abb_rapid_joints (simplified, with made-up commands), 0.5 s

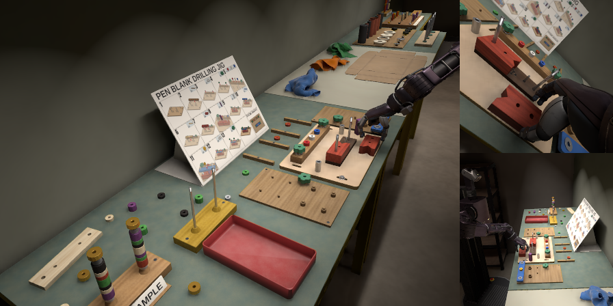R joints 105 51 -123 128 44 -54 79, 457 -121 38, 0 0 -100, 96 29 0, 50, tips 12 7 105, 20 69 105, 5 69 106, -8 36 47, -18 35 43. Torso joints 629. Base. Camera -35 866 588, 67 -54 -51, -65 -76 -5
MoveAbsJ [105.2,50.7,-123.2,128.3,44.4,-53.5,79.5], v10, fine, tool0;
g_MoveTo 49.8;
Set_thumb [12.5,6.7,104.6];
Set_index [20.1,69.0,105.5];
Set_middle [5.2,69.1,105.6];
Set_ring [-8.4,35.6,47.2];
Set_little [-18.2,34.9,42.6];
Set_torso [629.3];
Set_base [0.0,0.0,0.0];

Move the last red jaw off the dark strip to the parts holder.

MoveAbsJ [120.6,47.6,-118.9,128.5,66.1,-57.2,72.8], v200, fine, tool0;
g_MoveTo 60.3;
Set_thumb [12.5,3.1,104.7];
Set_index [20.1,76.5,105.4];
Set_middle [5.2,76.7,105.5];
Set_ring [-8.3,34.3,54.1];
Set_little [-18.3,33.3,47.9];
Set_base [-0.1,0.1,0.0];
